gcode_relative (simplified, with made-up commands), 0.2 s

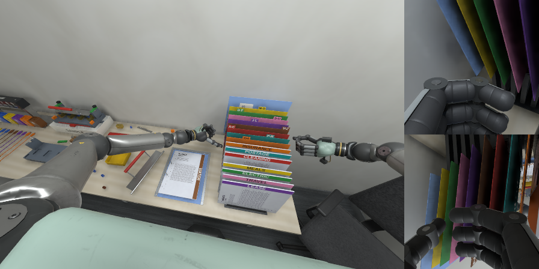R 606 -377 243, 37 81 -45, -91 42 1, 11, tips 0 -42 145, 23 -13 126, 0 -13 126, -23 -13 126. L 677 26 175, 58 -75 -32, -81 -50 -30, 55, tips 0 94 133, 23 22 98, 0 22 98, -23 22 98. Base. Head 10 50. Camera 131 12 796, 63 11 -77, 17 -98 0

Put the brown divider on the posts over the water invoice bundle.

T1 G91 G1 X-1.1 Y14.8 Z-0.4 A0.0 B0.0 C0.0 S11.4
T2 G91 G1 X-2.3 Y-13.4 Z2.1 A0.7 B-0.6 C2.1 S55.0
